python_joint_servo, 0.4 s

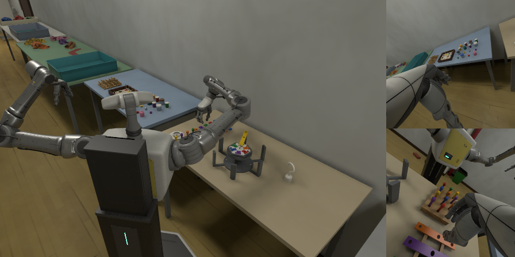R joints 89 56 -73 79 137 -97 -92, 625 -220 127, 0 0 -100, -73 68 0, 28, tips 15 29 134, 26 73 135, 7 73 135, -11 43 71. L joints -37 90 86 121 105 -97 27, 359 538 340, 0 0 -100, -100 0 0, 104, tips 9 10 133, 25 -112 135, 7 -113 135, -11 -113 131. Torso joints 564. Base. Camera -814 -416 952, 84 16 -52, 18 -98 -1
right.servo_j([1.555, 0.982, -1.283, 1.374, 2.384, -1.693, -1.607])
right.gripper.move(0.028)
right.move_thumb(0.015, 0.029, 0.134)
right.move_index(0.026, 0.073, 0.135)
right.move_middle(0.007, 0.073, 0.135)
right.move_ring(-0.011, 0.043, 0.071)
left.servo_j([-0.639, 1.578, 1.499, 2.112, 1.831, -1.700, 0.477])
left.gripper.move(0.104)
left.move_thumb(0.009, 0.010, 0.133)
left.move_index(0.025, -0.112, 0.135)
left.move_middle(0.007, -0.113, 0.135)
left.move_ring(-0.011, -0.113, 0.131)
torso.move(0.564)
base.move(0.000, 0.000, 0.000)

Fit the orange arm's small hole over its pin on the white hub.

right.servo_j([1.490, 0.914, -1.322, 1.348, 2.329, -1.639, -1.691])
right.move_thumb(0.015, 0.028, 0.134)
right.move_middle(0.007, 0.074, 0.135)
left.servo_j([-0.637, 1.581, 1.503, 2.108, 1.834, -1.704, 0.477])
torso.move(0.563)
